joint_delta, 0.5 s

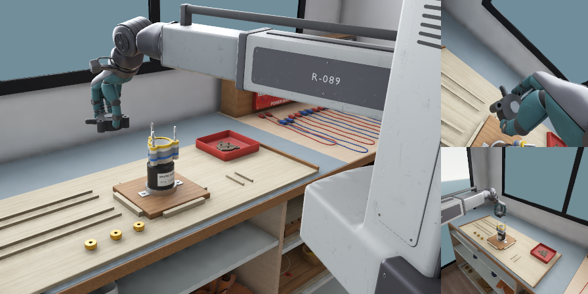R joints -37 91 153 -10 -55 17, 648 445 220, 0 -1 -100, 92 40 0, 62, tips 15 9 123, 22 82 123, 2 90 123, -12 78 119, -28 80 107. Torso joints 710. Base. Camera -399 533 572, 87 -31 -38, -32 -95 3

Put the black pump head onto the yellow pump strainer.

R566539432540467431485t500520497i498489500m502486499r500500500l500500500 B500500500
